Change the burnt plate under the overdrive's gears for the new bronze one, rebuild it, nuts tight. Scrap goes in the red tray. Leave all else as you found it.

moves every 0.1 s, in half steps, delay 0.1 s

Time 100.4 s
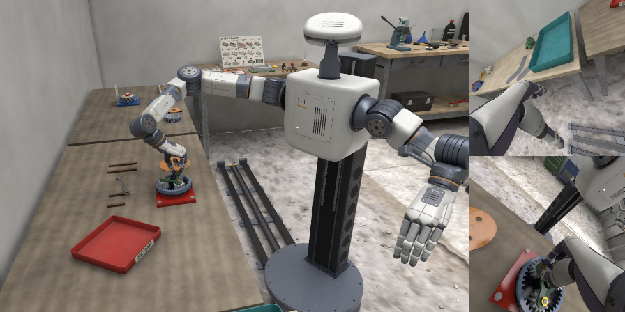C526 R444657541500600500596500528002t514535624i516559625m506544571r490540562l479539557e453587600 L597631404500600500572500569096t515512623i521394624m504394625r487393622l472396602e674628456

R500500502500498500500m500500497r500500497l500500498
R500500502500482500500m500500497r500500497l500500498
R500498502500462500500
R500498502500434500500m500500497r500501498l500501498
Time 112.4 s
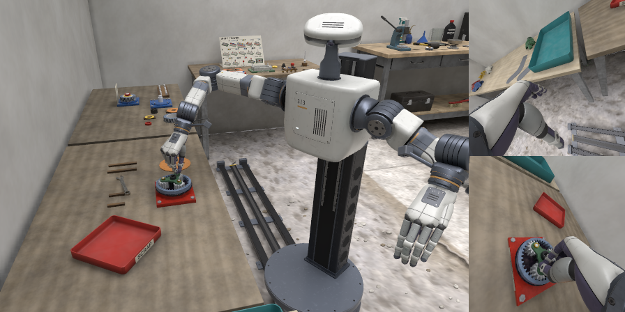C526 R444656541499600500452499412000t523547622i517556625m507545563r489542556l478542551e471595643 L597631404500600500572500569096t515512623i521394624m504394625r487393622l472396602e674628455

R493494505
R493490505t493499500i500495498m500500501l501500501
R493490503r500500501
hold
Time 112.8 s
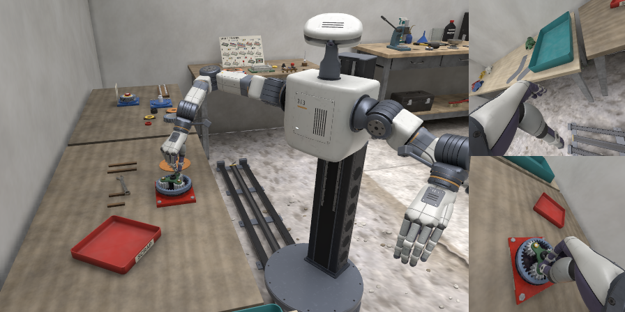C526 R444655541499600501452500412000t522545622i517555624m507545563r489542556l478542551e471595643 L597631404500600500572500569096t515512623i521394624m504394625r487393622l472396602e674628455

Rt496503499i501494498
Rt496494502i499502502m499499505r500499504l501498504
Rt497497501i500501501m499498511r500498509l501497508
Rt498495502i500501501m500499508r500498507l501498506
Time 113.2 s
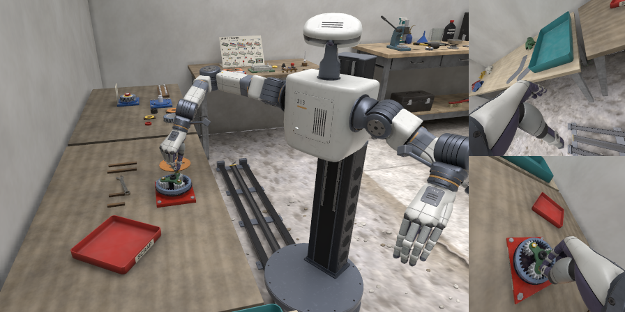C526 R443655542499600500451500413000t518543623i516555625m507545564r490542558l478541552e472595643 L597631405500600500572500569096t515512623i521394624m504394625r487393622l472396602e674628455

Rt499497501m500500505r500499505
Rt499491500i499507500m500500502l500500501
Rl500500501
Rt500494500m500500501
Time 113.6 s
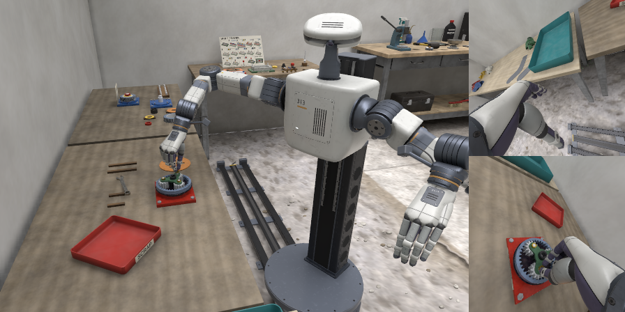C526 R443655542500600500451500413000t515537625i516557626m506543573r490540566l479539559e472595643 L597631405500600500572500569096t515512623i521394624m504394625r487393622l472396602e674628455

hold
hold
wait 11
R500496500500524500500
R500494502500550500500
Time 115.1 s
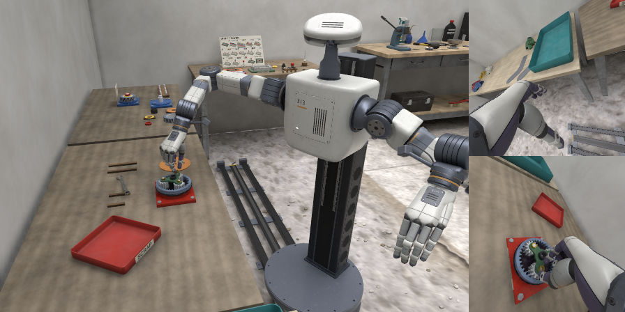C526 R443655541500600500451500413007t515531625i515562625m506543575r490540566l479539559e472595643 L597631405500600500572500569096t515512623i521394624m504394625r487393622l472396602e674628455

R500494500500576500500
R500494500500592500500
R500496498500606500500
R500500498500618500500
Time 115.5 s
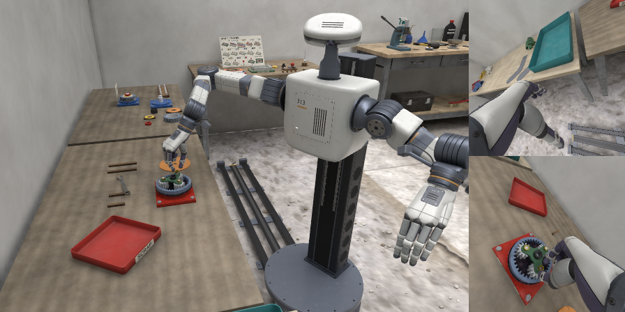C526 R444654542500600500418500443007t515531625i515563625m506543575r490540566l479539559e468593639 L597631405500600500572500569096t515512623i521394624m504394625r487393622l472396602e674628455

R500502498500624500500e442466378
R500504500502628500500
R500502500504630501500
R502502498502628500500e471488383
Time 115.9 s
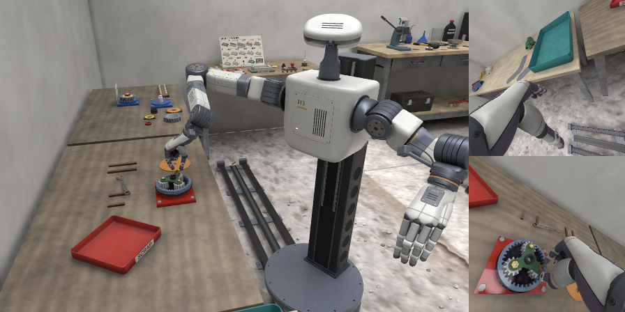C526 R443654542500600499402501522007t515531625i515563625m506543575r490540566l479539559e458587618 L597631405500600500572500569096t515512623i521394624m504394625r487393622l472396602e674628455

R502504498502630498500e482472389
R500504500502630498500e492464405
R500502500502630498500e496478428
R500502500500628500500e500486453
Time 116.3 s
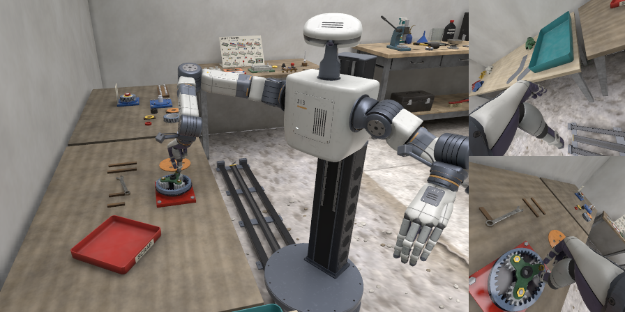C526 R444655542500600499454500589007t515531625i515563625m506543575r490540566l479539559e453583597 L597631404500600500572500569096t515512623i521394624m504394625r487393622l472396602e674628455

R500502500500626500500
R498502498500628500500e499506492
R500506500500626498500
R500508500500626500500
